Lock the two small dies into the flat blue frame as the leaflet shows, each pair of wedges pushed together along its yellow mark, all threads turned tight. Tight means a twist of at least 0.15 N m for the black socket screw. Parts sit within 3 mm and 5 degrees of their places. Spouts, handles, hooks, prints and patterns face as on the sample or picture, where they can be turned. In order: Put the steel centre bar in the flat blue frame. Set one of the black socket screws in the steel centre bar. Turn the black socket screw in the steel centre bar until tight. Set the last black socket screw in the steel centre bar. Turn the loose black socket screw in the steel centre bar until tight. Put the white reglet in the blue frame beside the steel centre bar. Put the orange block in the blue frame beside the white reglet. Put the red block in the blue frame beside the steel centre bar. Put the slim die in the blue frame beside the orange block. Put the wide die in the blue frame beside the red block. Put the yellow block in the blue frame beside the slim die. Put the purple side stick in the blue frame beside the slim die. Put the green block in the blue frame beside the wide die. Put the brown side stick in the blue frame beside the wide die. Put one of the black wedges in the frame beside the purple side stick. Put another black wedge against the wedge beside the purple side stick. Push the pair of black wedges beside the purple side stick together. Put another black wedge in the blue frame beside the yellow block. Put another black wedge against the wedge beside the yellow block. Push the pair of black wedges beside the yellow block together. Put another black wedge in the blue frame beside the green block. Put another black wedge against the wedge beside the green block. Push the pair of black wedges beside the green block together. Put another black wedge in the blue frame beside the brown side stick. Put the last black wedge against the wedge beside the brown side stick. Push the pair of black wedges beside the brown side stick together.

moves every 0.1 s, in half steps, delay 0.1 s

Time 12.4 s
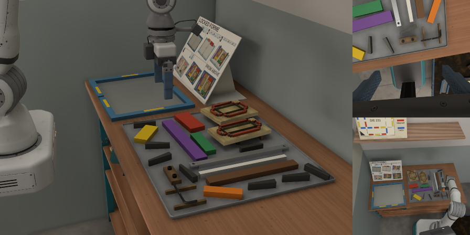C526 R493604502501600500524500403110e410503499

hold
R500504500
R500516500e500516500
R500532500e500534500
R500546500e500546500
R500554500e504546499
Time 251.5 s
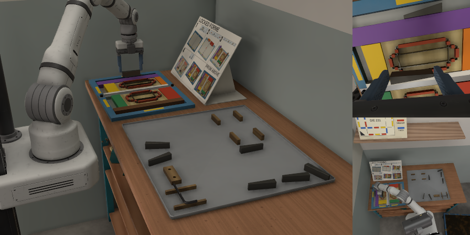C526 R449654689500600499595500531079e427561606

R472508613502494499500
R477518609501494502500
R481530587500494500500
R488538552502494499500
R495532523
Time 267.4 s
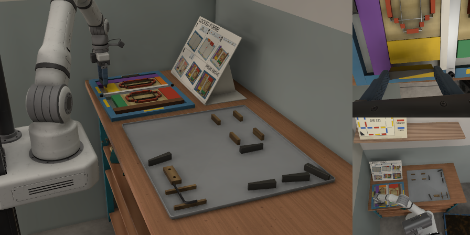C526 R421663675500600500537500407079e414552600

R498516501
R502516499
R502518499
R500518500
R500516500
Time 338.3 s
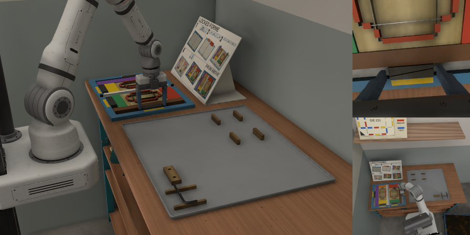C526 R477671624500600500593500537088e440542576

R500466500
R499442491
R498420477
R497412458
R496416439
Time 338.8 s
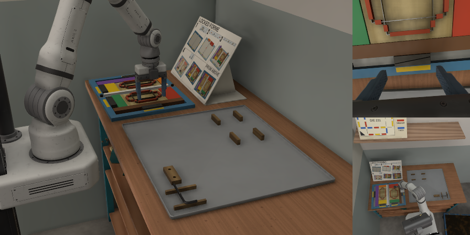C526 R477655620501600500593499537088e433535565

R493426424
R492432415
R492438415
R493442417
R494452429
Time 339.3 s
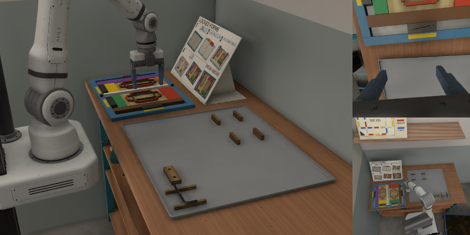C526 R475638600501600500593499537088e420528545

R495462445
R499478467
R500490486
hold
hold
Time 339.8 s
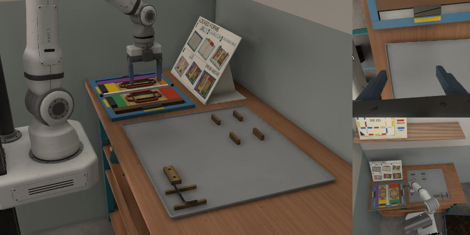C526 R474633591501600500593500537088e414527539

hold
hold
hold
hold
hold
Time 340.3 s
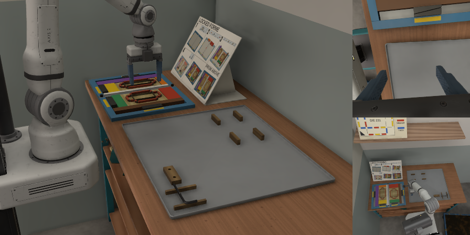C526 R474633592501600500593500537088e414527539

hold
hold
hold
hold
hold
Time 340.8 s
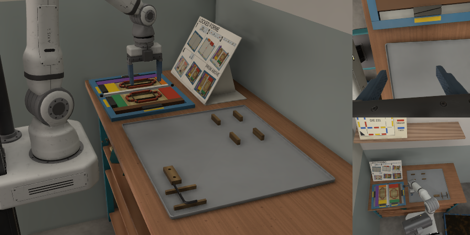C526 R474633592501600500593500537088e414527539

done
